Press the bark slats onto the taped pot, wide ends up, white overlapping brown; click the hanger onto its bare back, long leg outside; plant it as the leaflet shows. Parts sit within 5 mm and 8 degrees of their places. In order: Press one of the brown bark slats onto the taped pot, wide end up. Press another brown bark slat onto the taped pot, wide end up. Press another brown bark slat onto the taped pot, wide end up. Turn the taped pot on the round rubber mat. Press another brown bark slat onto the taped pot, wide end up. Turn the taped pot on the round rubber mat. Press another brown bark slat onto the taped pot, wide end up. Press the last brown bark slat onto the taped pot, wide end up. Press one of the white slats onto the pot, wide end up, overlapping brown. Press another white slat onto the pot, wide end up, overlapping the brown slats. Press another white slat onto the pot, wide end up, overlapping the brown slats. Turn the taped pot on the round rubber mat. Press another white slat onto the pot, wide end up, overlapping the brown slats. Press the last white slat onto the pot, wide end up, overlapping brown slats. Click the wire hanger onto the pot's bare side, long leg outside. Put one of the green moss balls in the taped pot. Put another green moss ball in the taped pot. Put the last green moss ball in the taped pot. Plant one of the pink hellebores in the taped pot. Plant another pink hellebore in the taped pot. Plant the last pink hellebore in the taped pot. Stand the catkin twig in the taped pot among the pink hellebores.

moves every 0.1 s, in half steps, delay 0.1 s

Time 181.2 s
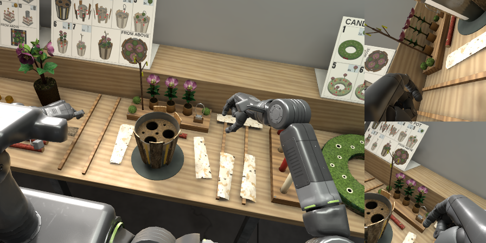C546 R543653400462592511488484598026t515518624i515576625m506543574r490540566l479539560e579639299 L410710443500589545416525451032t515485608i516421608m506456574r490460566l479460559e325672366

L464526527473448498500
L467526526475446499500
L472526523478446500500
L474526522481444499500
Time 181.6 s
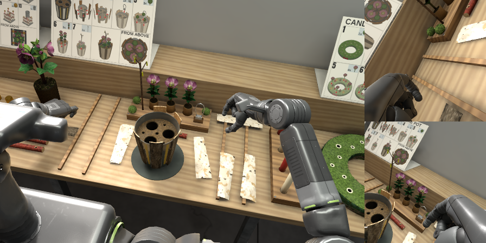C546 R543653400462592511488484598026t515518624i515576625m506543574r490540566l479539560e579639299 L402716448489596524441513421032t515485608i516421608m506456574r490460566l479460559e330676370

L478524519485448501500
L481520516487454501500
L487514512491466501500
L491508507495476502500
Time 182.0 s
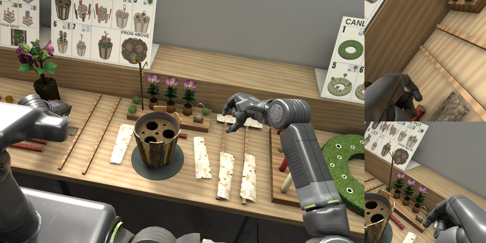C546 R543653400462592511488484598026t515518624i515576625m506543574r490540566l479539560e579639299 L397722452484598507473503404032t515485608i516421608m506456574r490460566l479460559e337680375

hold
L498500499
hold
hold
hold
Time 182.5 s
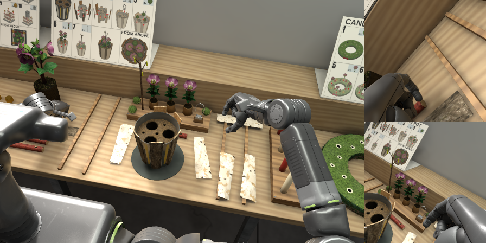C546 R544653400462592511488484598026t515518624i515576625m506543574r490540566l479539560e579639299 L396723453482598503483500401032t515485608i516421608m506456574r490460566l479460559e339681377

hold
L500500500
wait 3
L498504499
L498512499
L499522497
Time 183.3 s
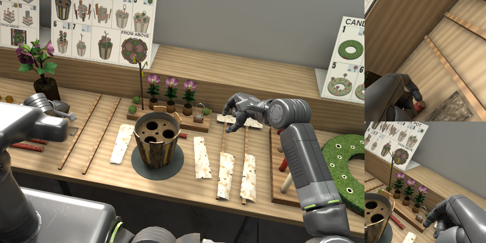C546 R544653400462592511488484598026t515518624i515576625m506543574r490540566l479539560e579639299 L396724453482598503483500401032t515485608i516421608m506456574r490460566l479460559e339681377

L497528497501500498500
L497530497
L497528497
L501524498
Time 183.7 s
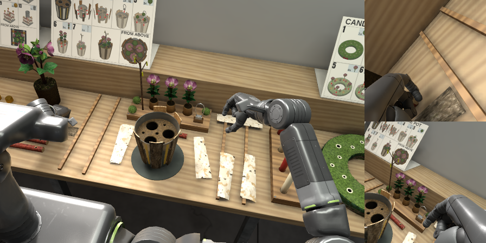C546 R544653400462592511488484598026t515518624i515576625m506543574r490540566l479539560e579639299 L396730452483598503483500401032t515485608i516421608m506456574r490460566l479460559e339683375

L500518500
L498512499
L498508499t500497498i500503499
L498504499t500499500i500501500
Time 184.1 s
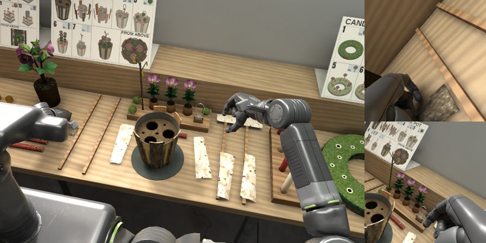C546 R544653400462592511488484598026t515518624i515576625m506543574r490540566l479539560e579639299 L396733452483598503483501401032t515485608i516421608m506456574r490460566l479460559e340685375

L498504499t500496499i500504499m500500499r500500499l500500499
L499504497t501493499i501507498m500500497r500500497l500500497
L499506497t501491498i501509498
Lt501492498i501508498m500500497r500500497
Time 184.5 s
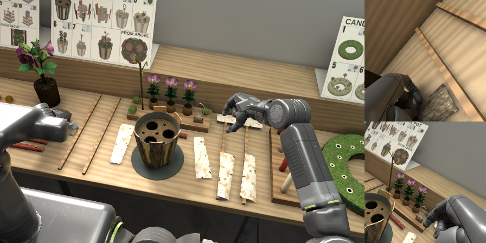C546 R544653400462592511488484598026t515518624i515576625m506543574r490540566l479539560e579639299 L396734452483599504483501401023t516480606i517427606m506456572r490460564l479460558e340685375

Lt501497499i500503500m500500497r500500497l501499498
Lt501498500m500500497l501499498
Lm500500497r500500497l500499498
L498502499i500502500m500500497r500499498
Lm500500499
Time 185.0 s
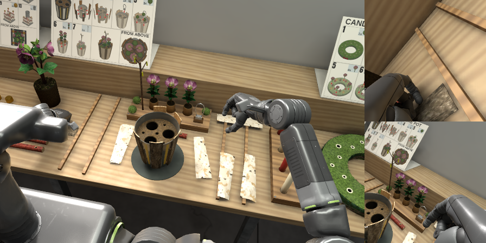C546 R544653400462592511488483598026t515518624i515576625m506543574r490540566l479539560e579639299 L396734452483599504483501401023t516479606i517427607m506456568r490460561l479459555e340685375

L498500499r500499500
L498498499m500500501
L498496499t501496499i501504499
hold
L500494500i500505499
Lt500495499i500505499m500500499
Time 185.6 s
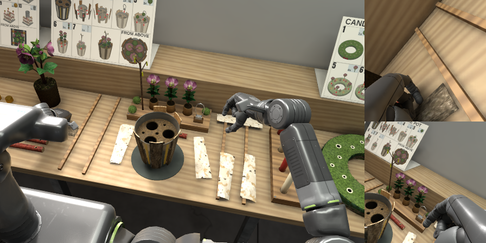C546 R544653400462592511488484598026t515518624i515576625m506543574r490540566l479539560e579639299 L396733452483599503483501401023t517479606i517427607m506456568r490459560l478459554e340685375

Lt500494499i501506499m500500498r500499498l500500499
L498496499t500496499i501504499m500500497l500500498
L498494499
L498492499
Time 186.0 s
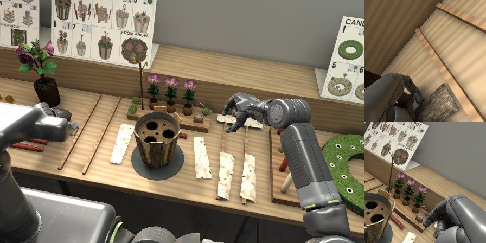C546 R544653400462592511488484598026t515518624i515576625m506543574r490540566l479539560e579639299 L396733452483599503483501401023t517479607i517427607m506456565r490458558l478459553e340685375

L498486499
L498478499
L498470499
L498464499
